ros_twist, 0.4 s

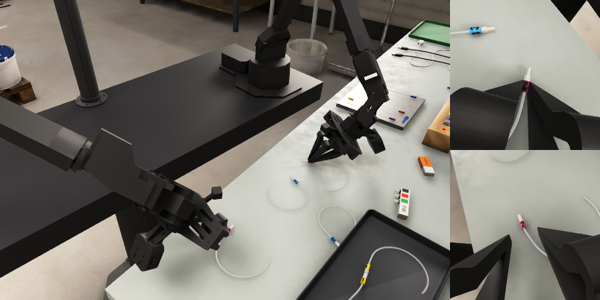R 399 -35 48, 2 58 -82, 100 -2 1, 30. L 377 297 12, -35 -46 -82, -78 62 -1, 6. Camera 729 -308 572, -58 52 -63, 66 75 0

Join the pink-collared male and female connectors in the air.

right_twist: {linear: {x: -0.006, y: 0.054, z: -0.064}, angular: {x: 0.01, y: -0.01, z: 0.32}}
right_gripper: {position: 0.030}
left_twist: {linear: {x: 0.000, y: 0.000, z: 0.000}, angular: {x: 0.00, y: 0.00, z: 0.00}}
left_gripper: {position: 0.000}
